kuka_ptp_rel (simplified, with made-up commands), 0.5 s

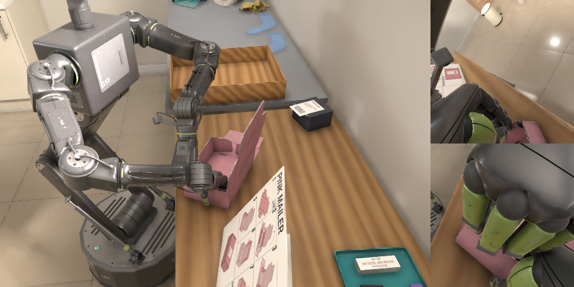R joints 66 38 -78 70 110 -68 -76, 510 -169 807, 0 0 -100, -12 99 0, 22, tips 15 29 125, 21 66 126, 4 66 125, -13 65 121, -27 68 109. L joints 80 0 -93 80 72 -53 -3, 443 -172 865, 17 11 -98, -11 99 9, 0, tips 13 -41 123, 21 -50 125, 4 -47 123, -13 -47 122, -27 -49 109. Torso joints 398. Base. Camera 855 -857 1639, -33 71 -62, 92 39 -3

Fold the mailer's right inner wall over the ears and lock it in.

R: PTP_REL {A1 0.01, A2 0.44, A3 -0.09, A4 1.11, A5 -0.25, A6 0.38, A7 0.62}
R: GRIP(20.7)
R: SET_index({index_x -1.2, index_y -1.1, index_z -0.6})
L: PTP_REL {A1 5.60, A2 5.10, A3 3.57, A4 7.23, A5 4.93, A6 -4.04, A7 1.57}
L: GRIP(0.3)
L: SET_thumb({thumb_x 0.1, thumb_y -3.7, thumb_z -1.3})
L: SET_index({index_x 0.2, index_y 1.7, index_z -0.8})
L: SET_middle({middle_x -0.1, middle_y -1.1, middle_z -0.8})
L: SET_ring({ring_x 0.0, ring_y -4.1, ring_z 0.0})
L: SET_little({little_x 0.1, little_y -3.6, little_z 0.0})
